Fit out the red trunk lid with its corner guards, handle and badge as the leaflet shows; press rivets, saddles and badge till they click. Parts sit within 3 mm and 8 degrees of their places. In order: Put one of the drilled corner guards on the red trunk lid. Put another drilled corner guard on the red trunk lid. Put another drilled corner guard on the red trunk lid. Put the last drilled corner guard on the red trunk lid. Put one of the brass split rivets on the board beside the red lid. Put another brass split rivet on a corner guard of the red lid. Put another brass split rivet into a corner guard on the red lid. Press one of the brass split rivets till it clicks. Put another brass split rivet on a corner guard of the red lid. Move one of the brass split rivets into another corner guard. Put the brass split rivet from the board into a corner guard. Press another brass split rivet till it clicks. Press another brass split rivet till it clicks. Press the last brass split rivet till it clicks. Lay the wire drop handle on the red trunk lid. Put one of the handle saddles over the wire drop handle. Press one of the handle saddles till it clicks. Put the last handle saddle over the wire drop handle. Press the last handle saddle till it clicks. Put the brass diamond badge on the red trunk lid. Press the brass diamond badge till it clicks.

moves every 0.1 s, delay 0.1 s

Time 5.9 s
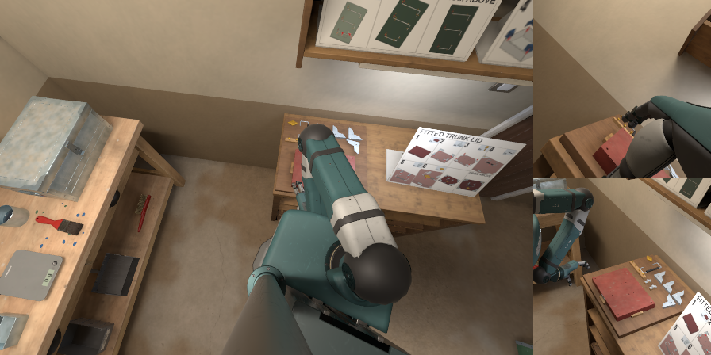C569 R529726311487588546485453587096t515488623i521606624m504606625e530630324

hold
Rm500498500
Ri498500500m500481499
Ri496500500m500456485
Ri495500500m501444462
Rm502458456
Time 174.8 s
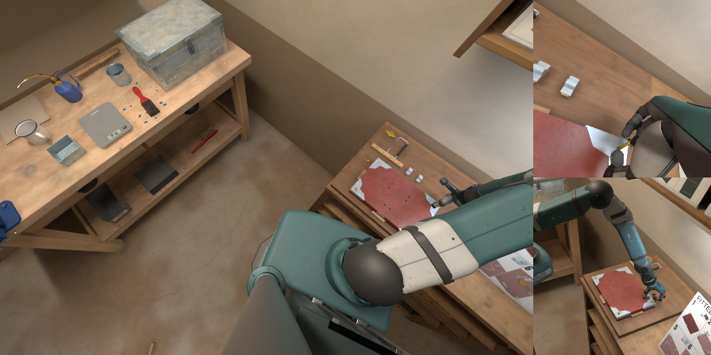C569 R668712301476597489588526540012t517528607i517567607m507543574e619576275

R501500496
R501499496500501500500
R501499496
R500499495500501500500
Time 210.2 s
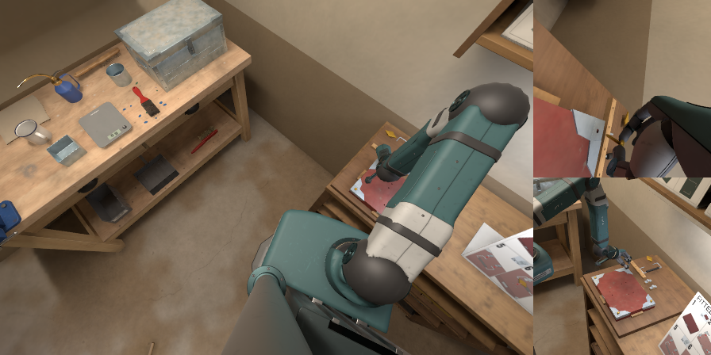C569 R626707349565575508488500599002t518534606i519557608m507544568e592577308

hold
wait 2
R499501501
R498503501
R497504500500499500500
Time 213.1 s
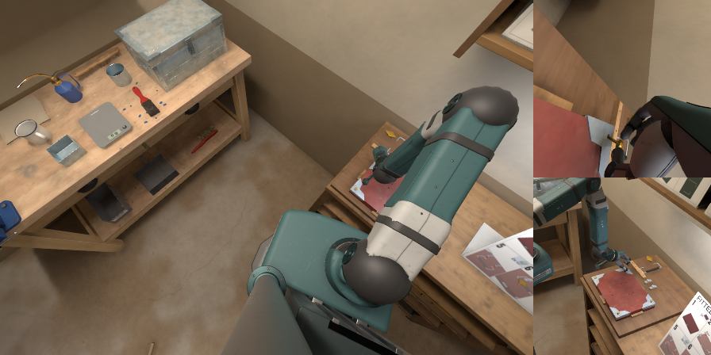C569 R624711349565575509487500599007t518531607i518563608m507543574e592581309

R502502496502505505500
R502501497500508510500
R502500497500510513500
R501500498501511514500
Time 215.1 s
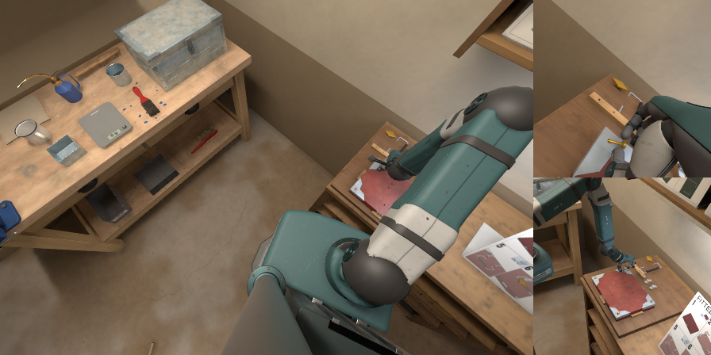C569 R622712345496599510571496571007t518531607i518563607m507543574e596575304

R500500500505508504500
R502499501503503500500
hold
hold
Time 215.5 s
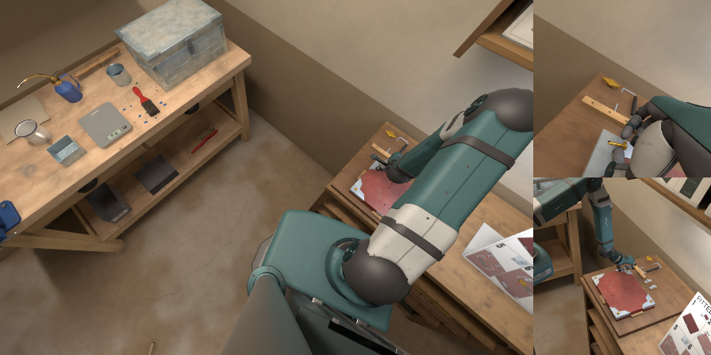C569 R622712345492598519579495561007t518531607i518563608m507543574e596576304

hold
R502500500497494497500
R503500500493489493500
R504499500491486492500
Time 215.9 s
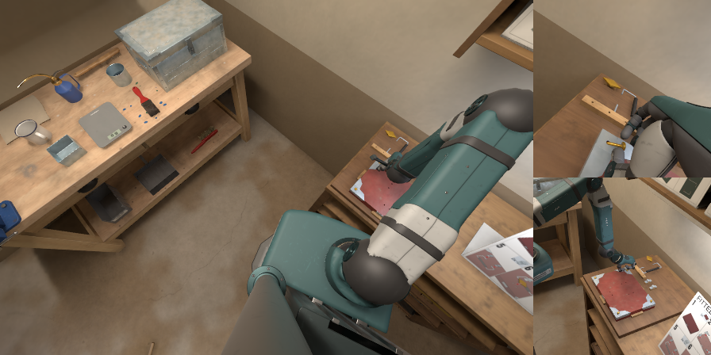C569 R622712345494599515576495565007t518531607i518563608m507543574e596576304

R503500500491486492500
R503500500492488493500
R502501499493490494500
R501503500496494497500
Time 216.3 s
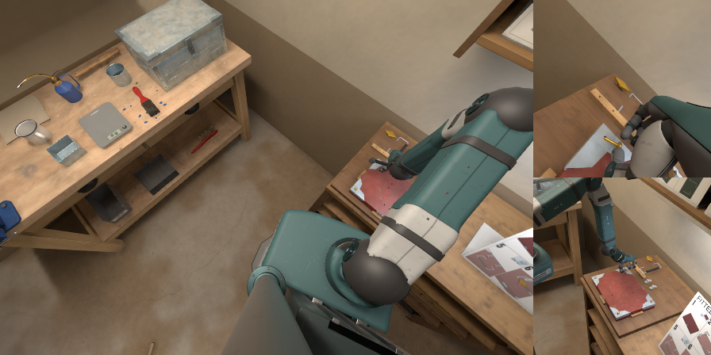C569 R624712344503600503561496579007t518531607i518563608m507543574e596575303

R500506500
R500504500500499500500
hold
R500500499500500500500
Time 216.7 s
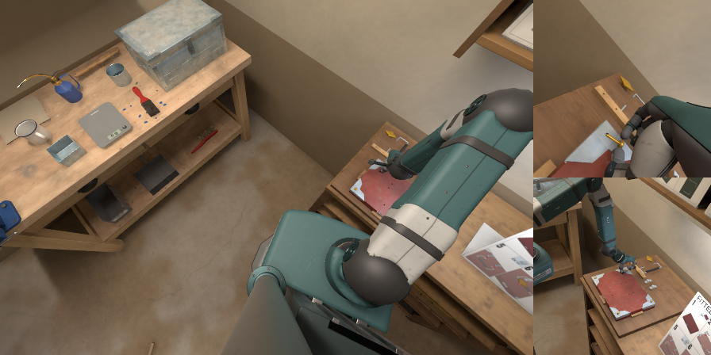C569 R624714344506600500558497582007t518531607i518563608m507543574e596576304

Rt500505500i501495500
hold
Ri501495500
Ri500495500
Rt500498499i500498499
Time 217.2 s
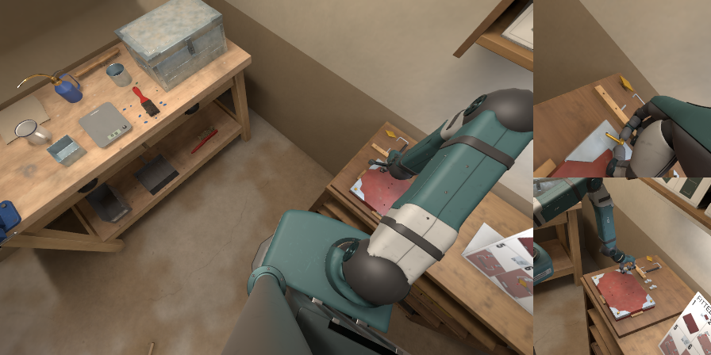C569 R624714344505600500558497581001t518535607i519559608m507543574e596576304

Rt500499498m500500497
Rt500502498i500498498
R500498500i500498499m500500497
R500496500m500500497
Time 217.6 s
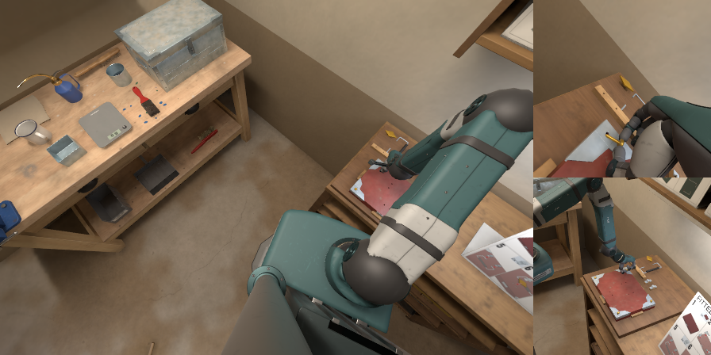C569 R624714344505600500558497581002t517533606i519557607m507543572e596576304

R500494500
R500494501
R500496501m500500499
hold
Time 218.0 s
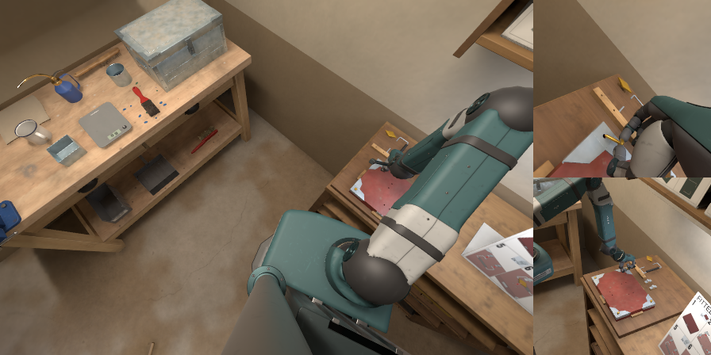C569 R624712344505600500558497581001t517534606i518558608m507543569e596574303

hold
R500498501500492492500
R500496503499484485500
R499496504498482482500
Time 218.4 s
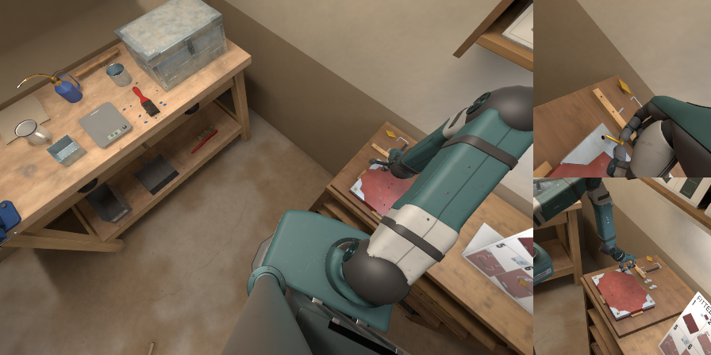C569 R624711345510600501554494584001t517534606i518558608m507543569e595574303

R498496504498482481500
R499496504498483481500
R499496504498484480500
R499497504498484480500
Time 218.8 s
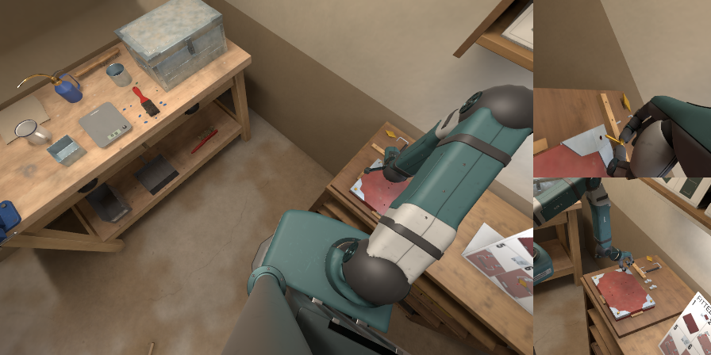C569 R625709347539592505524485596001t517534606i518558608m507543569e594577306

R499497504498485479500
R499497504498486479500
R499498503498487480500
R499501502498490484500
